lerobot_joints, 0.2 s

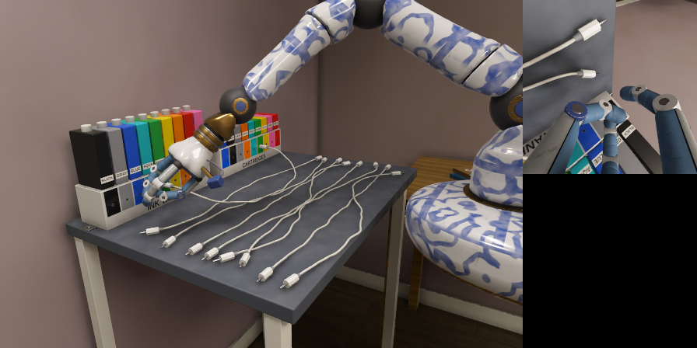R joints 1 52 38 91 -32 4 -8, 636 361 75, 44 58 -69, 41 55 72, 23, tips 0 12 126, 20 12 147, -20 12 147. Torso joints 536. Base. Camera 36 803 352, 57 -76 -31, -81 -59 -4
{"j1.pos": 0.8, "j2.pos": 51.9, "j3.pos": 38.1, "j4.pos": 91.3, "j5.pos": -32.1, "j6.pos": 4.3, "j7.pos": -7.7, "grip.pos": 16, "thumb_x.pos": 0.0, "thumb_y.pos": 12.4, "thumb_z.pos": 126.0, "index_x.pos": 20.1, "index_y.pos": 11.9, "index_z.pos": 146.7, "middle_x.pos": -19.7, "middle_y.pos": 11.7, "middle_z.pos": 146.7, "t1.pos": 536.3, "forward.pos": 0.0, "left.pos": 0.0, "turn_left.pos": 0.0}

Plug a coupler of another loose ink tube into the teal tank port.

{"j1.pos": 1.2, "j2.pos": 53.1, "j3.pos": 38.4, "j4.pos": 91.2, "j5.pos": -32.6, "j6.pos": 3.7, "j7.pos": -8.3, "grip.pos": 16, "thumb_x.pos": 0.0, "thumb_y.pos": 12.4, "thumb_z.pos": 125.7, "index_x.pos": 19.9, "index_y.pos": 11.7, "index_z.pos": 146.6, "middle_x.pos": -19.8, "middle_y.pos": 11.7, "middle_z.pos": 146.6, "t1.pos": 536.1, "forward.pos": -0.1, "left.pos": 0.0, "turn_left.pos": 0.0}
